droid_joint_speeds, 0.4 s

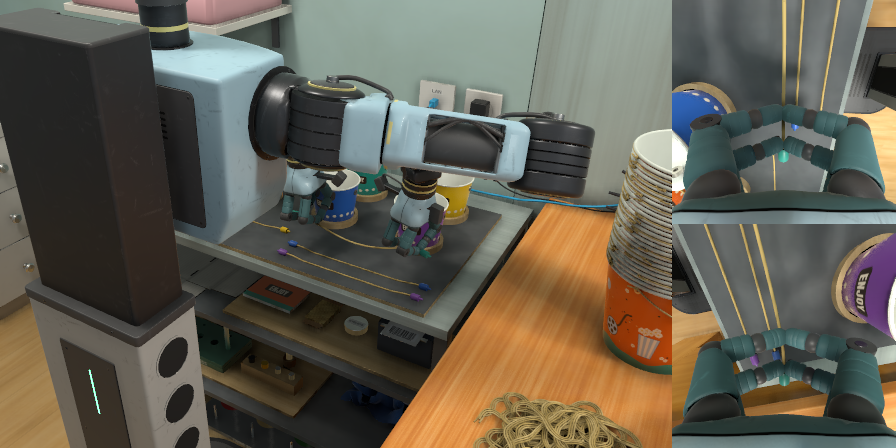R joints 79 70 -104 126 -109 66 -110, 373 -231 67, 7 10 -99, 98 -19 5, 0, tips 19 -4 110, 19 7 111, -19 7 110, -19 -7 110. L joints 74 19 -98 107 -113 77 -89, 369 -19 66, 7 -9 -99, -100 0 -7, 0, tips 19 4 110, 19 -7 110, -19 -8 109, -19 7 109. Torso joints 646. Base. Camera -578 -630 707, 75 44 -50, 51 -86 1

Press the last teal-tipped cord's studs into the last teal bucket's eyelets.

[0.07, -0.02, 0.09, 0.21, -0.23, 0.07, 1.40, 1.00, 0.000, 0.000, 0.000, 0.000, 0.000, 0.000, 0.000, 0.000, 0.000, 0.000, 0.000, 0.000, 0.14, 0.15, -0.01, 0.34, -0.19, 0.12, 0.20, 1.00, 0.000, 0.000, 0.000, 0.000, 0.000, 0.000, 0.000, 0.000, 0.000, 0.000, 0.000, 0.000, -0.004, 0.000, 0.000, 0.000]
